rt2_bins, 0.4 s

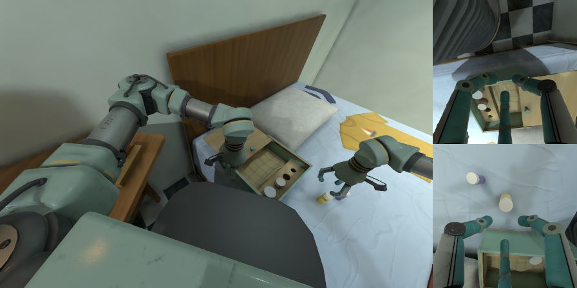R 474 -377 635, 0 0 -100, -52 86 0, 52, tips 0 -34 147, 29 17 146, -30 17 146. L 387 42 719, 0 0 -100, 28 96 0, 30, tips 0 23 147, 20 -12 147, -20 -11 147. Base. Camera 100 19 1212, 62 17 -77, 26 -96 0

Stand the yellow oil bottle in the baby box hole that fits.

0 120 118 118 129 129 128 162 128 128 128 128 128 128 128 128 128 128 128 128 128 128 128 200 128 128 128 128 128 128 128 128 128 128 128 128
